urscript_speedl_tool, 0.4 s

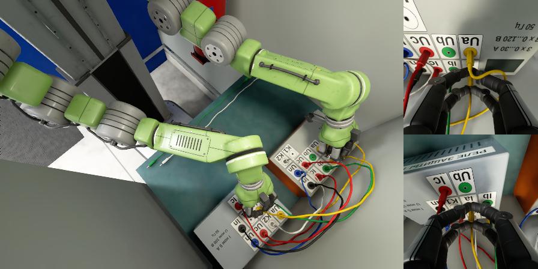R 130 604 -29, 26 87 -42, 84 1 54, 0, tips 18 -3 145, 18 5 146, -18 9 144, -18 -7 144. L 378 603 123, 37 85 -39, 74 -1 67, 0, tips 19 3 145, 18 -6 146, -18 -7 146, -18 8 146. Base. Camera 746, -6 95 30, 100 6 0

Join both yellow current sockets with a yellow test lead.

speedl(in_tool([0.011, -0.002, 0.016, 0.00, 0.00, 0.00]), a=5) # right
rq_move(255) # right
set_thumb([0.000, 0.000, 0.000]) # right
set_index([0.000, 0.000, 0.000]) # right
set_middle([0.000, 0.000, 0.000]) # right
set_ring([0.000, 0.000, 0.000]) # right
speedl(in_tool([0.012, -0.001, 0.016, 0.00, 0.00, 0.00]), a=5) # left
rq_move(255) # left
set_thumb([0.000, 0.000, 0.000]) # left
set_index([0.000, 0.000, 0.000]) # left
set_middle([0.000, 0.000, 0.000]) # left
set_ring([0.000, 0.000, 0.000]) # left
set_base([0.000, 0.000, 0.000])
